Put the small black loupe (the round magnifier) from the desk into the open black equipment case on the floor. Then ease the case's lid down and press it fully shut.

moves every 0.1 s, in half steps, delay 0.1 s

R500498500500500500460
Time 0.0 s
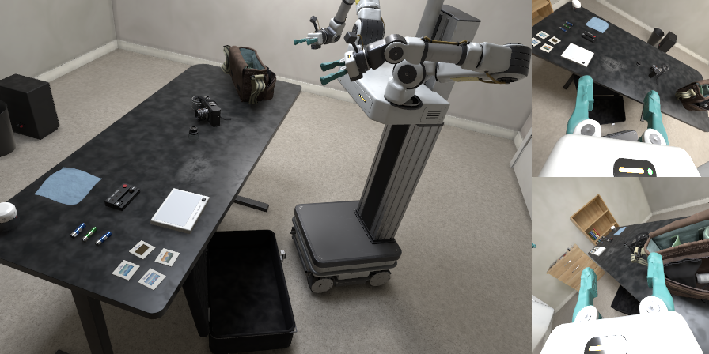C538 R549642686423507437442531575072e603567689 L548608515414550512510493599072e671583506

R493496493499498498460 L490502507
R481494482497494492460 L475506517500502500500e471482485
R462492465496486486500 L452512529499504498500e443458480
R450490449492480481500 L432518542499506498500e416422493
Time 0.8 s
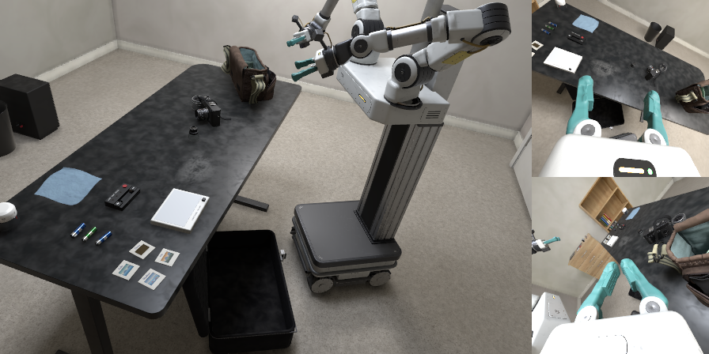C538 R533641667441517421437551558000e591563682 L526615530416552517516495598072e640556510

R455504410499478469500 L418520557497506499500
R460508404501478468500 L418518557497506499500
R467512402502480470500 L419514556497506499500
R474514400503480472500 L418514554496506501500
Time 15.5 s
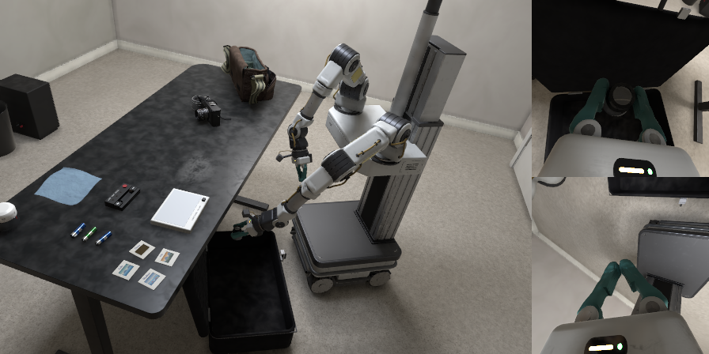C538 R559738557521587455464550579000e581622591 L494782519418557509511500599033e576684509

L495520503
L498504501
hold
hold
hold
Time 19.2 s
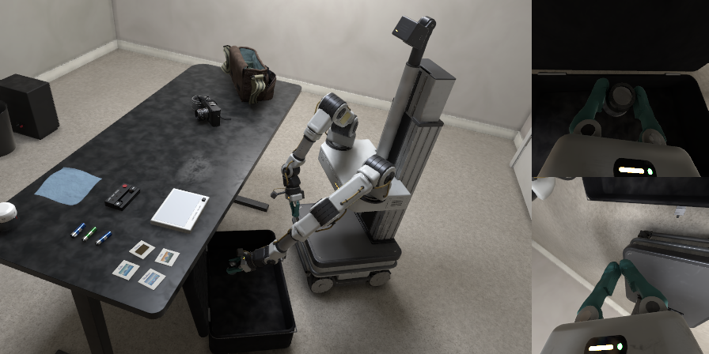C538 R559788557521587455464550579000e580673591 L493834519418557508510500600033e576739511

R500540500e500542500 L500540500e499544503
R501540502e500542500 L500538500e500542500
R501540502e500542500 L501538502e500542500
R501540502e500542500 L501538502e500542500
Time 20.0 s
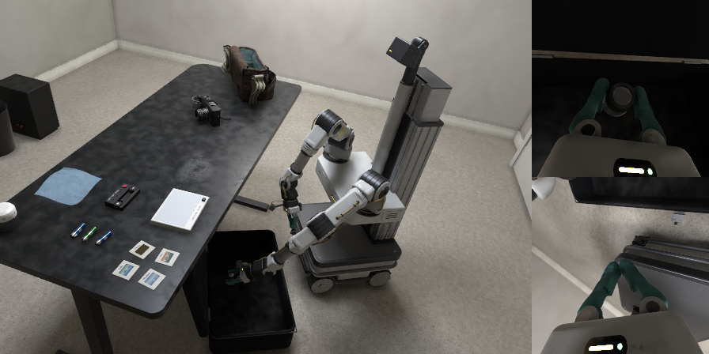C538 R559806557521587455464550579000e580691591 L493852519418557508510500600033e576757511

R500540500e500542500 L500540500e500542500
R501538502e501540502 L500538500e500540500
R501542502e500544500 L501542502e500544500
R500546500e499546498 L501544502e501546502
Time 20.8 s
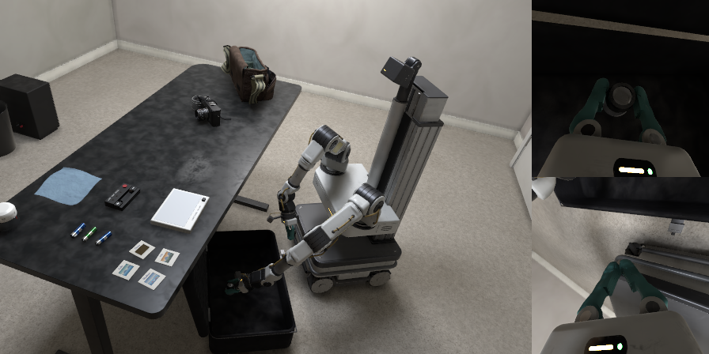C538 R559824557521587455464550579000e580709591 L493870519418557508510500600033e576775511

R500542500e500544500 L500540500e500544500
R500538500e501540502 L501538502e500540500
R501534502e502538503 L501534502e499536498
R501530502e503534505 L500528500e499532496
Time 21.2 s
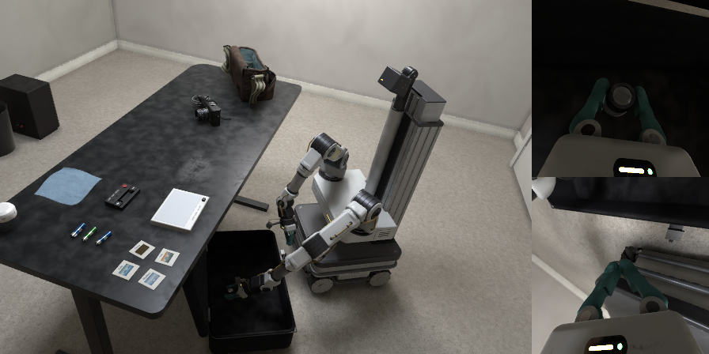C538 R559833557521587455464550579000e580718591 L493879519418557508510500600033e576783511

R500522500e502526503 L501522497e499524496
R500516500e500520500 L500516500e500518500
R501510502e499512498 L500508500e500510500
R501504502
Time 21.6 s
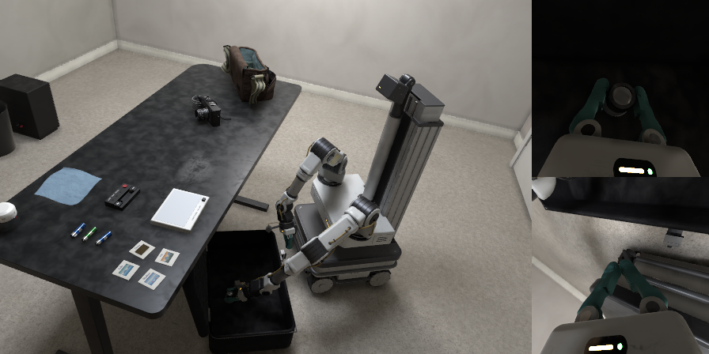C538 R559837557521587455464550579000e580722591 L493884519418557508510500600033e576787511

hold
hold
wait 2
L500504500
L500508500
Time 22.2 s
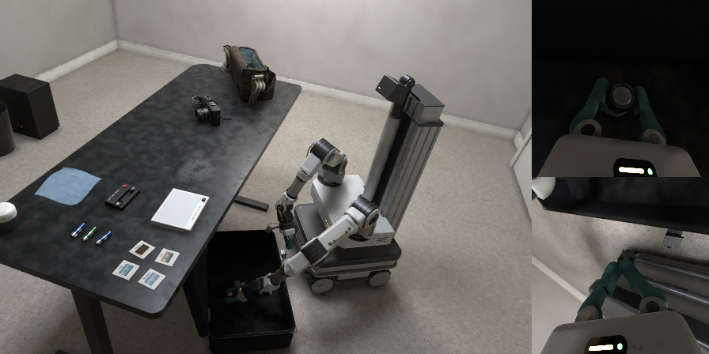C538 R559838557521587455464550579000e580722591 L493884519418557508510500600033e576788511

L501510502
L501510502
L500510500
L500510500
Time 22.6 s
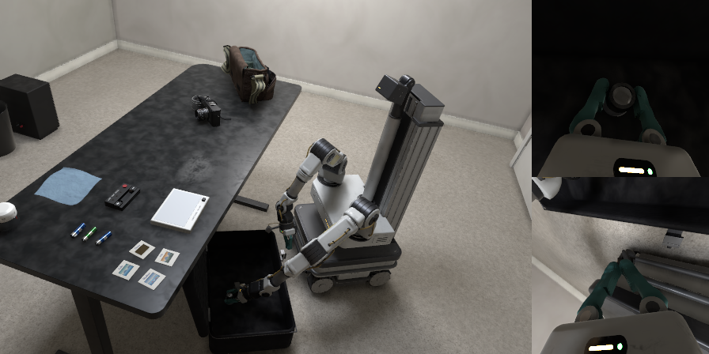C538 R559838557521587455464550579000e580722591 L493887519418557508510500600033e576790512

L500510500
L500510500
L501498502
L503496501
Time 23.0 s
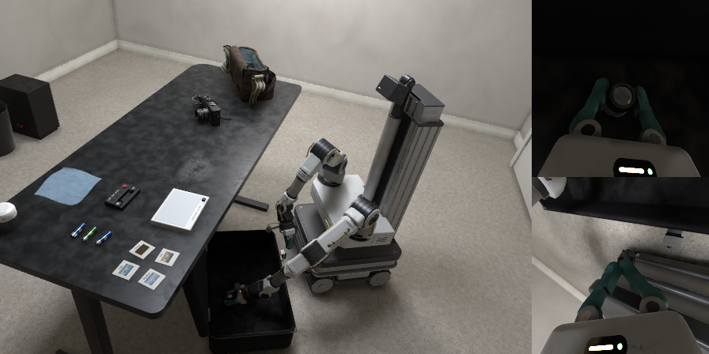C538 R559838557521587455464550579000e580722591 L493888519418557508510500599033e576792513

hold
hold
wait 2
L500498500498500501530
hold
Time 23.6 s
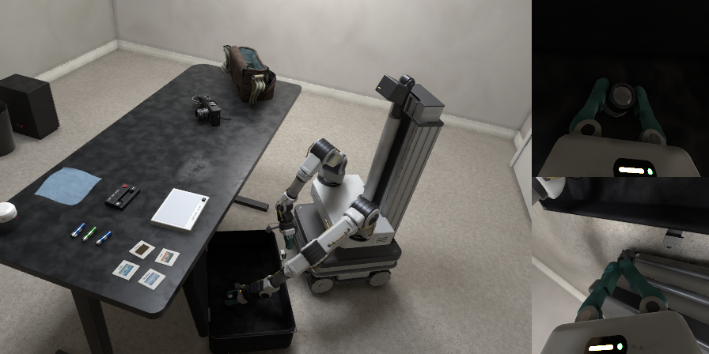C538 R559838557521587455464550579000e580722591 L493888519418557508510500600033e576791512

hold
hold
hold
hold
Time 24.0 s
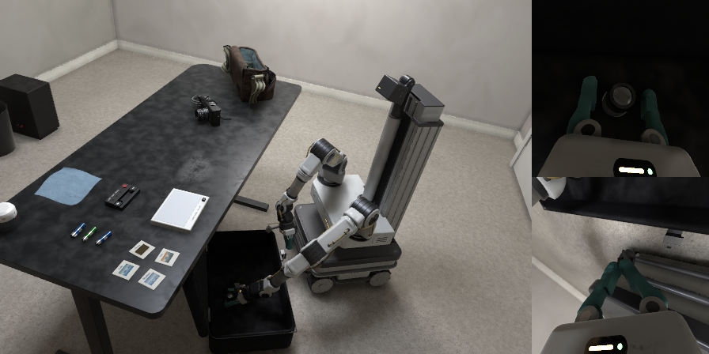C538 R559838557521587455464550579000e580722591 L493888519418557508510500600063e576791513

L500494500
L500476500
L503452501500500500460
L507426500501500497460
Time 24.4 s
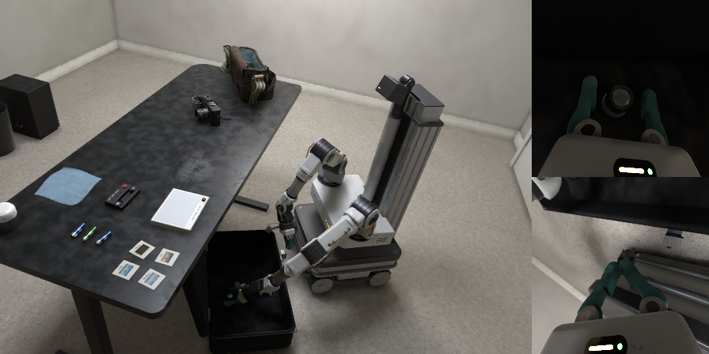C538 R559838557521587455464550579000e580722591 L493883519418557508510500600063e576787510

L511404495499500496460
L517392489499502491460
L523390485498504487460
L532392479498504482500
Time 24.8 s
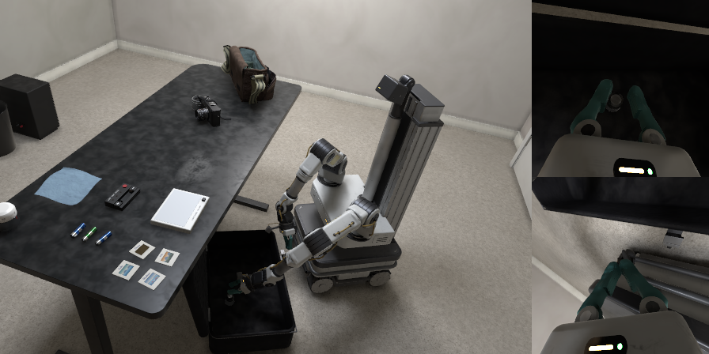C538 R559838557521587455464550579000e580722591 L497863517422562508511501599023e576763505

L539398472497504481500
L553416457497504478500
L568436448497504478500
L581464437497504478500
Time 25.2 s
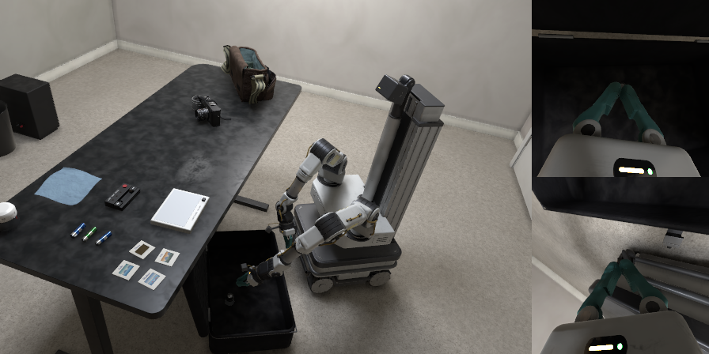C538 R559838557521587455464550579000e580722591 L508845509432573508513501599000e585741502

R500500500 L586488431497504478500
R501512502 L591502428497504481500
R499526503 L593504427497504481500
R499542503 L593506427497502481500
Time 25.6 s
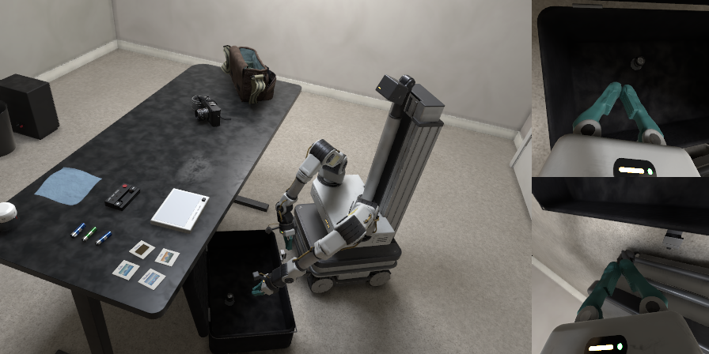C538 R559841557521587455464550579000e579724590 L526844495443582508516501599000e602739492

R499550503 L591508428497502481500e594522462
R499552503498502501500 L586518434498504482500e579526471
R498548504 L572528443498504482500
R499538503 L550536462500502486500
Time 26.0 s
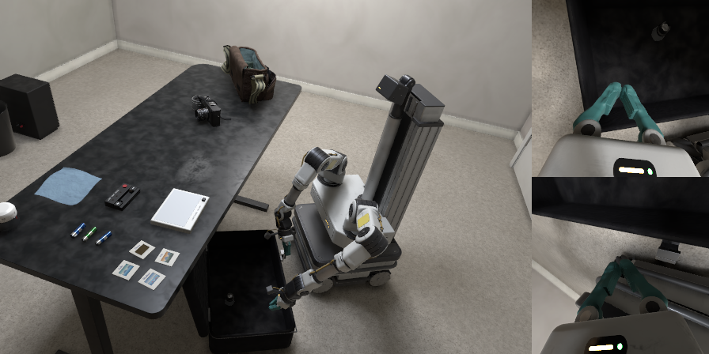C538 R559851558521587454464550579000e574733587 L543848481454589507518501598000e619744485

R502526503 L524534482499502491500
R499512503 L509520492499500496500
L503506498
R500498500
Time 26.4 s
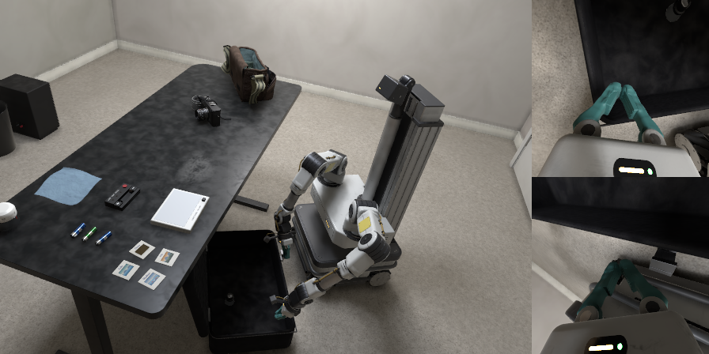C538 R559855558521586454464550579000e573736586 L546853478458590508519500598000e619747484

hold
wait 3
R497498499
hold
hold
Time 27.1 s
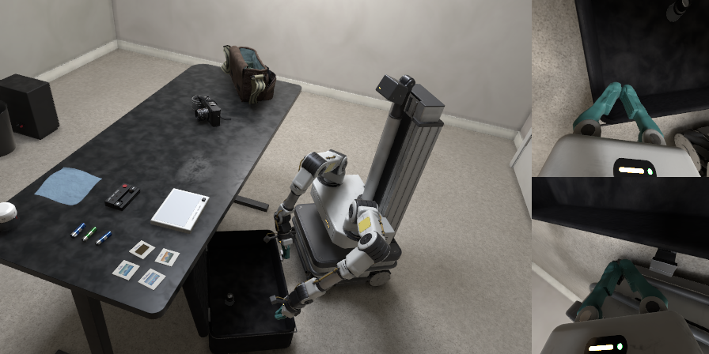C538 R559855558521587454464550579000e573736586 L546853478458590508518500598000e619747484

hold
R502508496 L501514497
R503520491 L501530494
R504526488 L501542494
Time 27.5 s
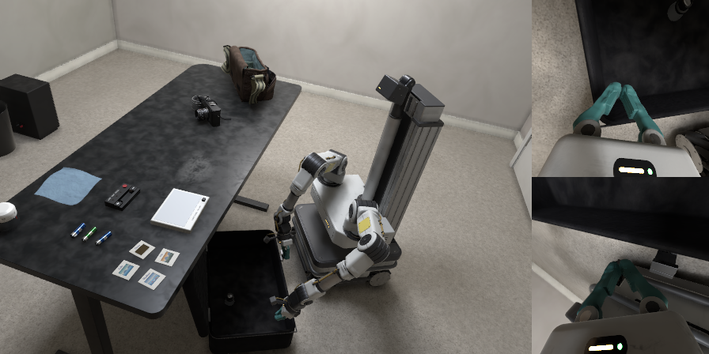C538 R559857557521587454464550579000e573738585 L546856478458590508518500598000e619750484

R504524488 L501542494
R502524489 L501544494499500498500
R502524489 L501544494
R502524489 L502534492
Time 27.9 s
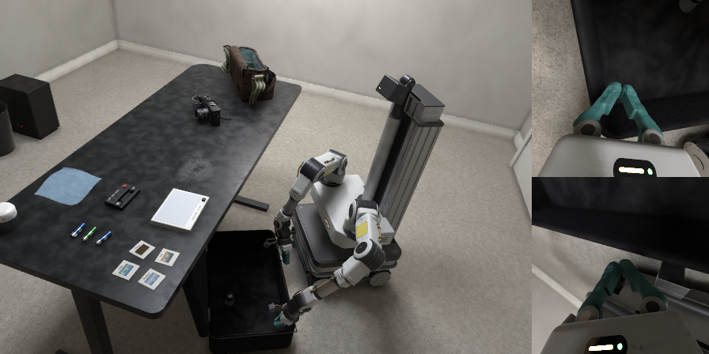C538 R559863554521586454464550579000e572743583 L547866476459591508518500598000e617758483

R503520493 L503524491
R501510504500500500500 L504512488498500501500
R497504517 L503508483
R495500522 L503508483
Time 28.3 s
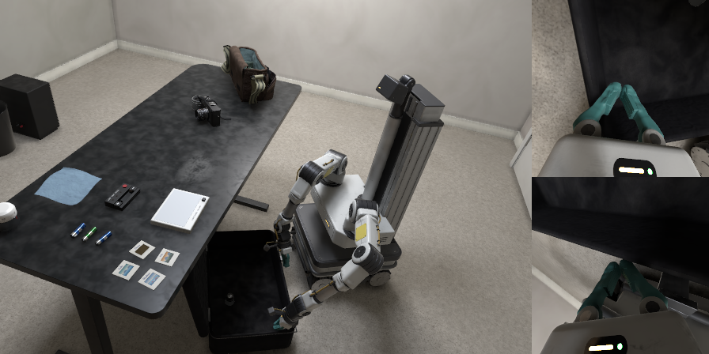C538 R560865554521586454464550579000e571746582 L547869476458591507519501598000e617761482

R495500532
R494500535
R494500535
R493502533
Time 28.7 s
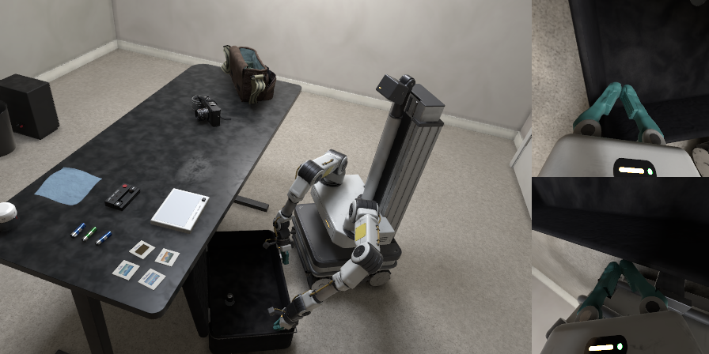C538 R559865559521587455464550579000e570745583 L547869475459591506519502598000e616761483

R495500532
R495500532
R495500529
R498498511
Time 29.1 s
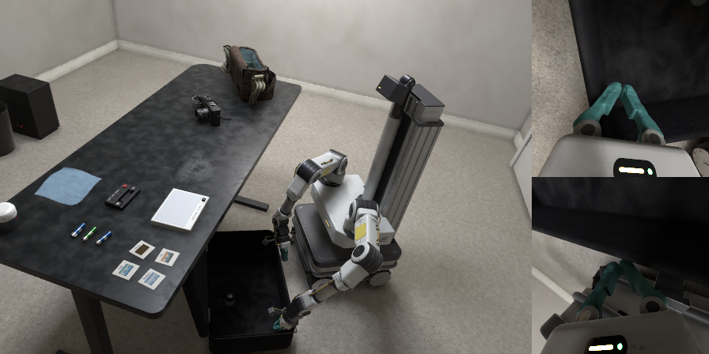C538 R558865563521586454464550579000e568745584 L547869475459591506519502598000e616761482

R503494498 L504504488
R508476497 L504486488
R512460507 L501462494
R510452522 L496424505501502502500e519446504
